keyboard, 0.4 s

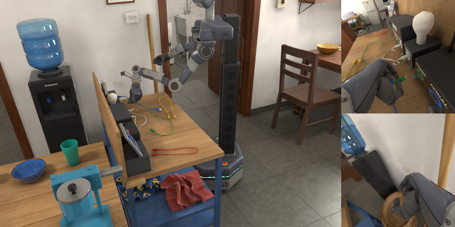R -163 664 2163, -59 58 -57, -70 0 71, 12, tips 17 28 106, 17 66 108, 6 44 74, -10 40 66, -21 40 59. L -314 762 1638, -38 91 -15, -37 0 93, 0, tips 19 -37 106, 18 -58 108, 6 -45 63, -10 -43 56, -22 -42 51. Base. Camera 815, -3 46 89, 100 6 0

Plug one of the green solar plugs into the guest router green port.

L> a11 f11 s6 q2
